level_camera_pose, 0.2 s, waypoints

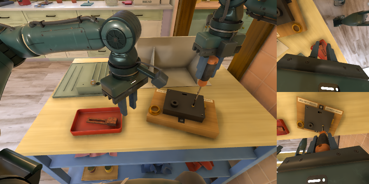R 209 234 347, 0 100 -1, 98 0 18, 33. L -29 289 254, 0 100 1, -69 1 -72, 25. Base. Head 19 42. Camera 461, 0 67 74, 100 0 0
R552559337500600499598500518033 L493572314500600501431501428025 B500500500 E500500

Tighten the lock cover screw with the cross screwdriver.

R553560337500600500598500482000 E499500
